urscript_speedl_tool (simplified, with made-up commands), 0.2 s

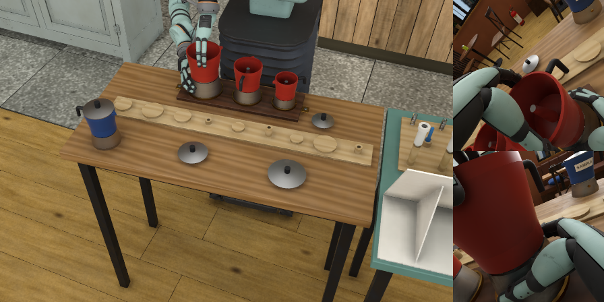R -81 944 1197, 74 34 -58, -62 1 -78, 81, tips 12 -11 103, 18 89 104, 3 91 105. L -78 843 1194, 0 100 0, 8 0 100, 81, tips 13 18 99, 18 -97 100, 3 -94 103. Base. Camera 1788, -1 73 69, 100 1 0

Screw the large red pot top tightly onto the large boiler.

right: speedl(in_tool([0.000, 0.000, 0.000, 0.00, 0.00, 0.00]), a=5)
right: rq_move(26)
right: set_thumb([0.000, 0.000, 0.000])
right: set_index([0.000, 0.000, 0.000])
right: set_middle([0.000, 0.000, 0.000])
left: speedl(in_tool([0.000, 0.000, 0.000, -0.03, -0.01, 0.52]), a=5)
left: rq_move(0)
left: set_thumb([0.000, -0.006, 0.002])
left: set_index([-0.001, 0.005, 0.001])
left: set_middle([0.000, 0.000, 0.000])
set_base([0.000, 0.000, 0.00])
